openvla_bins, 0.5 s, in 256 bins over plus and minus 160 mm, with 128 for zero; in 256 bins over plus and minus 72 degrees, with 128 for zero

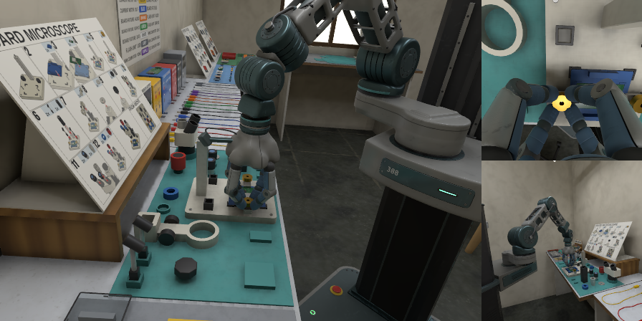R 16 83 720, -7 90 43, 68 -27 68, 19, tips 0 -19 156, 19 0 157, 0 19 157, -19 0 157. Base. Camera 1215, 7 -90 -43

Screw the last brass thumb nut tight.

128 129 128 131 93 111 42 128 115 133 148 128 138 128 149 138 106 128 139 128 128 128
